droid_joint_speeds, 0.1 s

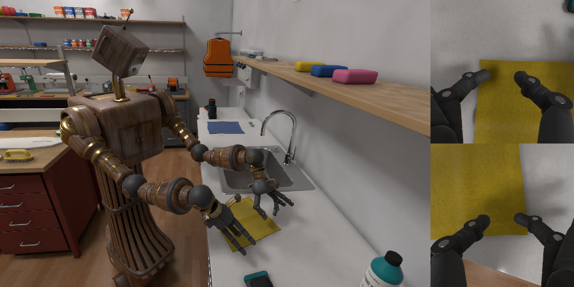R joints 55 -10 56 24 -92 36, 760 -19 983, 23 53 -82, 91 -41 0, 32, tips 0 -26 145, 23 99 133, 0 24 146, -23 102 130. L joints 56 -5 56 9 -80 70, 831 130 986, 51 -23 -83, -42 -91 -1, 31, tips 0 25 145, 23 -102 129, 0 -24 146, -23 -98 133. Torso joints 739. Camera 1066 -533 1609, -56 71 -43, 78 63 2

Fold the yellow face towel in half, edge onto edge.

[-0.14, -0.01, 0.33, 0.10, -0.17, 0.02, 0.75, 0.000, 0.000, 0.000, 0.000, 0.003, -0.011, 0.000, 0.000, 0.000, 0.000, 0.000, 0.000, -0.20, -0.18, 0.47, -0.72, -0.11, 0.95, 0.75, 0.000, 0.000, 0.000, 0.000, 0.000, 0.000, 0.000, 0.000, 0.000, 0.000, 0.000, 0.000, 0.001]
